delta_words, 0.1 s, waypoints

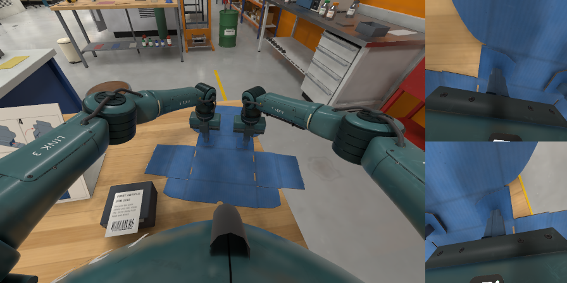R 133 510 473, 1 100 0, 99 -1 -11, 0. L -27 509 492, 0 100 0, 99 0 -11, 0. Base. Head 4 47. Camera 531, 0 73 68, 100 0 0

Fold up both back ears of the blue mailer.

R right 12 up 21 near 1 tipaway 0 L left 12 up 22 away 1 tipaway 0 B500500500 E497497
